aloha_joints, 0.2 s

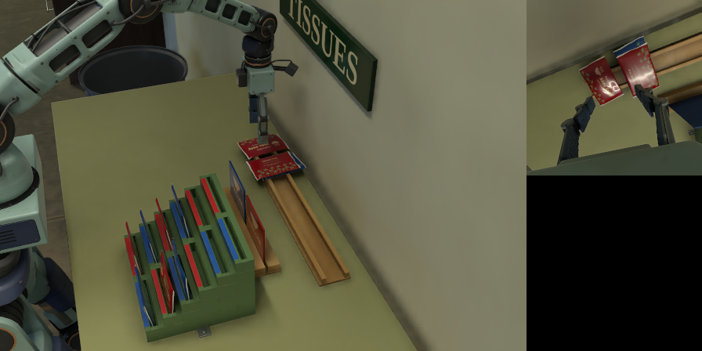R joints -16 59 9 64 -9 58 32, 623 230 104, -1 0 -100, -10 -100 0, 89. Torso joints 432. Base. Camera 218 -1031 971, 25 75 -61, 95 -32 -1
[-0.287, 1.030, 0.157, 1.117, -0.155, 1.015, 0.551, 0.64, 0.432, 0.000, 0.000, 0.000]

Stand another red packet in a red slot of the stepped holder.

[-0.306, 1.115, 0.178, 0.981, -0.187, 1.061, 0.445, 0.64, 0.432, 0.000, 0.000, 0.000]
